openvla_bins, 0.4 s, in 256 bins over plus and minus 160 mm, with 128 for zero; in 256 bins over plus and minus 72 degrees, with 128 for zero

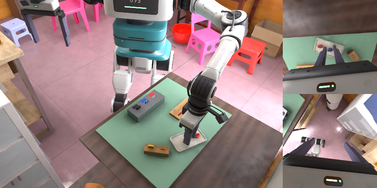R -364 -217 872, 0 71 70, -98 -13 14, 128. L 181 167 807, 0 71 70, -63 54 -55, 29. Base. Camera 728, 0 -71 -70

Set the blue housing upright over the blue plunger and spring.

128 128 128 128 128 128 255 128 132 132 128 128 128 42 128 128 128
